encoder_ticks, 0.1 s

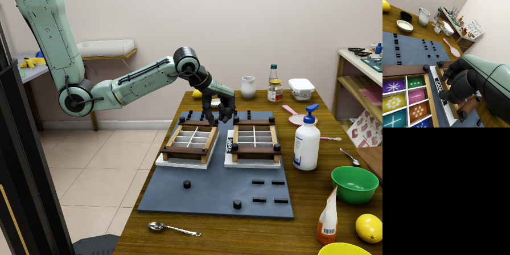R joints 8 0 110 18 -78 -29, 557 17 127, 0 1 -100, 92 39 0, 27, tips 19 33 149, 31 79 150, 8 79 150, -13 48 80. Torso joints 714. Base. Camera 306 -961 577, 14 89 -43, 98 -19 -7
2136,2053,3300,2258,1161,1720,27,19,33,149,31,79,150,8,79,150,-13,48,80,714,0,0,2048

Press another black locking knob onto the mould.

2227,2061,3282,2307,1137,1622,27,19,33,149,31,79,150,8,79,150,-13,48,80,714,0,0,2048
